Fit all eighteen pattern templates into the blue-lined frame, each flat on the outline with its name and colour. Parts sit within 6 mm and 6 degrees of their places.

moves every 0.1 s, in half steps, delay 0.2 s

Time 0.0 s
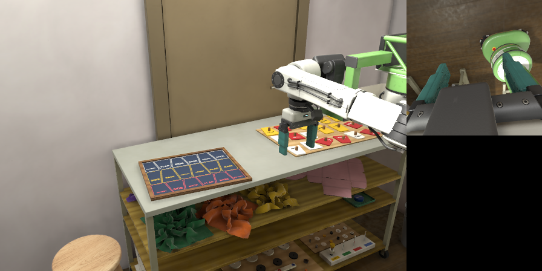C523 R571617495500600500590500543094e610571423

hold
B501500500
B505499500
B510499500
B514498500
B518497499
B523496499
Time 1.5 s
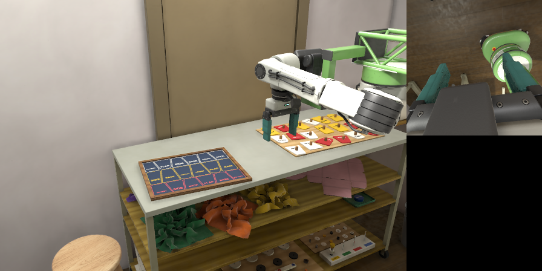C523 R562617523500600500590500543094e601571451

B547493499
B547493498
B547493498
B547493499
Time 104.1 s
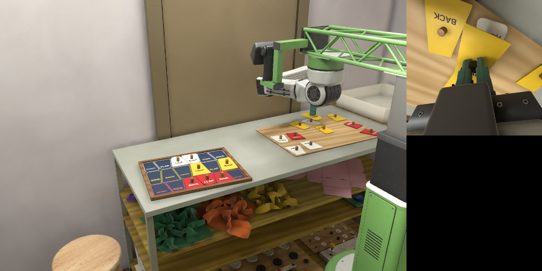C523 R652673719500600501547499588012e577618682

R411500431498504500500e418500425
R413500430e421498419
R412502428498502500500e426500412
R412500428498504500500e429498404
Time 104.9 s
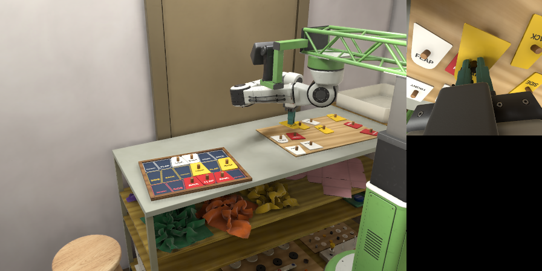C523 R614673689501600500552500586012e543619647

R415500430498504500500
R415500430
R414500428500502500500
R413498430500502500500
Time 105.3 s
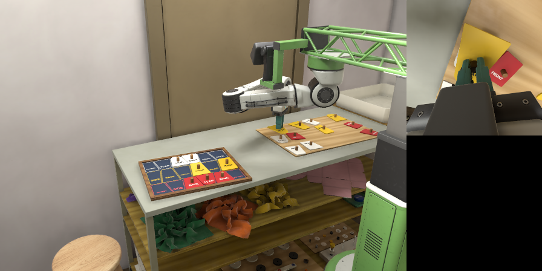C523 R596673674500600500554500584012e533618620

R415498430498504500500e509500361
R415498430498504500500e520498367
R414500428e529490372
R414500428500502502500e536482379
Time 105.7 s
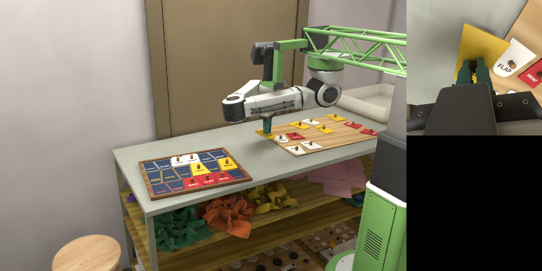C523 R577673659500600500556500583012e532617589

R415500430500504502500
R415498430500504500500
R416498428500504500500
R414500428
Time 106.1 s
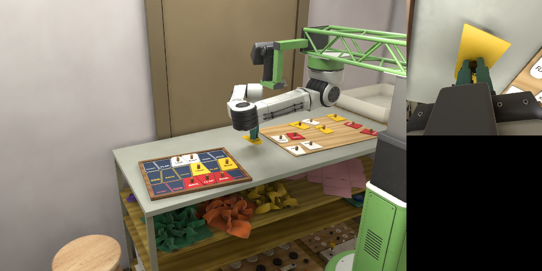C523 R558673644500600500558500582012e540615563

R415500430498504500500e541486437
R415500430e537482448
R416500428500504502500e538500456
R416502428e535510462
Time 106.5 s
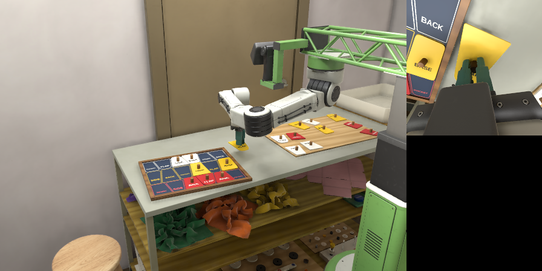C523 R540673628501600500560499580012e550613546

R417510430500502500500
R419516431498504500500
R430522440
R444522452
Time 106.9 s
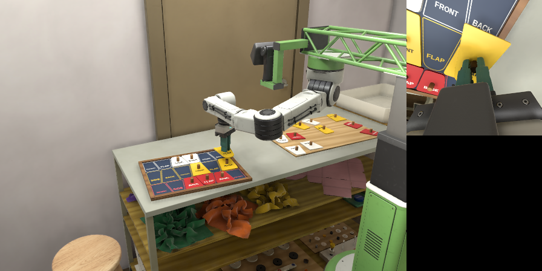C523 R522674613501600501561499579012e557613538

R465518471
R483512484e504502497
R493506495e500498500
Re498494500
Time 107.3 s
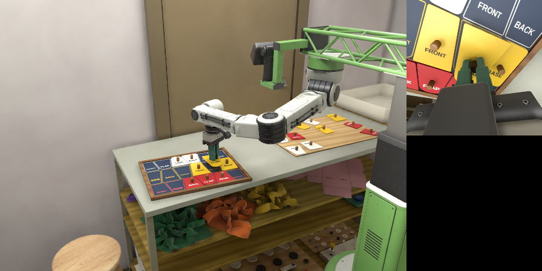C523 R510679602500600500562500578012e559616537

hold
hold
R500510500500502500500
R500522500
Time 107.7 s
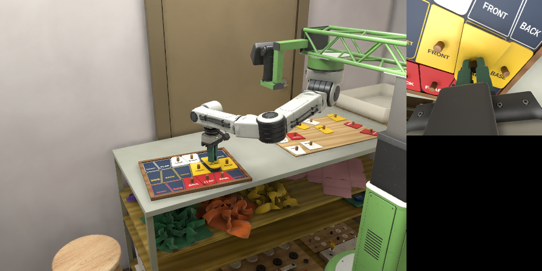C523 R509680602500600500562500578012e559615536

R500524500
R500518500
R502512500
R502508500
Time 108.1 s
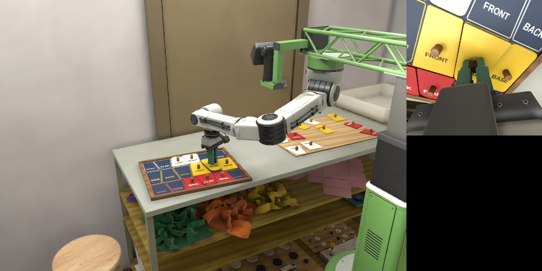C523 R509683602500600500563500578012e559617537

R500504500
hold
hold
hold
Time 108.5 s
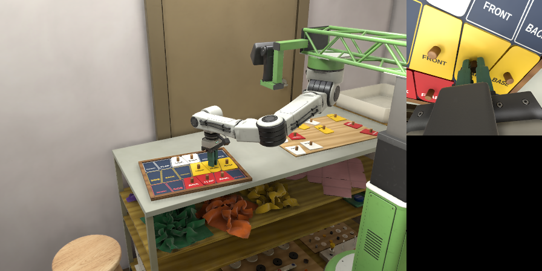C523 R509685602500600500563500578012e559618537

R500502500500500500521
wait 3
R502500500
hold
hold
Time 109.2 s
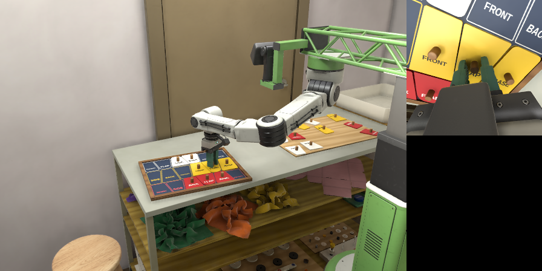C523 R509686602500600500563500578029e559618537

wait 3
R500490500
R500476502
R505462507
R515454516
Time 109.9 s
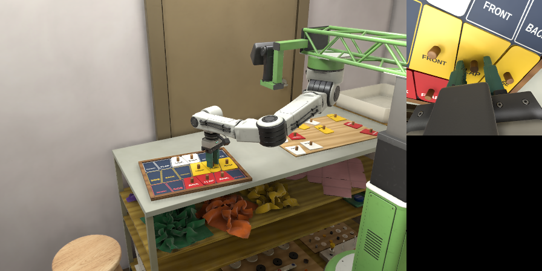C523 R509685602500600500563500578033e559618537

R534456539500502500500
R554464561e482478515
R566478577500504500500e474486526
R575492582e471502533
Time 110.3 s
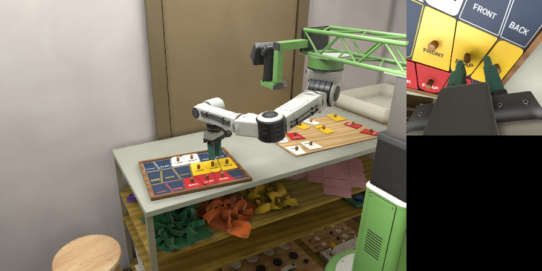C523 R512676606500600500563500577033e558614537

R579500583500504500500e466508542
R581500581500504500500e464508544
R583500579502504498500e462508554
R584498576502504498500
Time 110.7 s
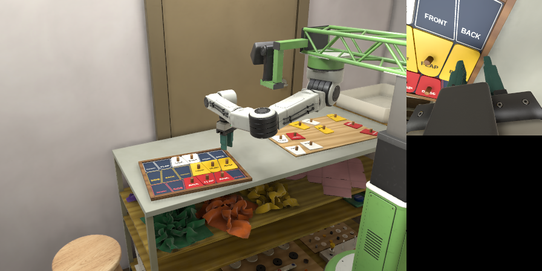C523 R528673623499600500565501576033e552613544

R586498574
R588500572500504500500
R589500569e459510587
R591500567500504500500e460506595
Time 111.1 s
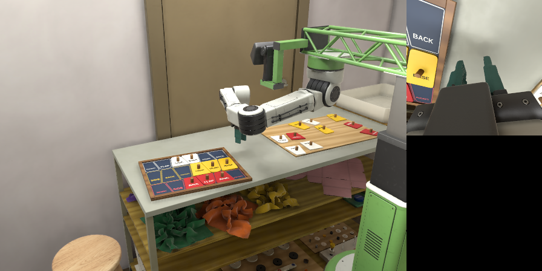C523 R546673639500600500567500574033e543615557

R592498563500504500500e465508600
R594498561e472516609
R596500560502504498500e479514616
R600502558
